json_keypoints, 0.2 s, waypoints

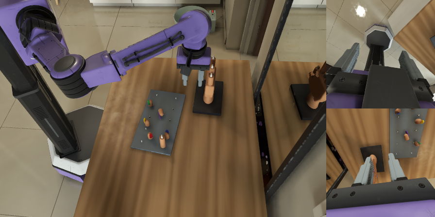R 465 -557 1066, 0 0 -100, -86 51 0, 36. L 423 26 1209, 0 0 -100, 0 -100 0, 94. Base. Camera 179 -1066 1716, 19 56 -81, 91 -40 -6
{"right": {"points": [464.2, -556.8, 1186.0, 488.8, -571.3, 1066.1, 440.8, -542.6, 1065.8]}, "left": {"points": [422.8, 25.6, 1329.3, 422.7, -31.4, 1209.3, 422.7, 82.6, 1209.3]}, "base": [0.0, 0.0, 0.000]}

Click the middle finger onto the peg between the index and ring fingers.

{"right": {"points": [405.0, -580.4, 1159.7, 429.2, -593.4, 1039.6, 380.3, -566.4, 1039.8]}, "left": {"points": [422.8, 26.4, 1329.2, 422.9, -30.6, 1209.2, 422.9, 83.4, 1209.2]}, "base": [0.2, 0.0, 0.000]}
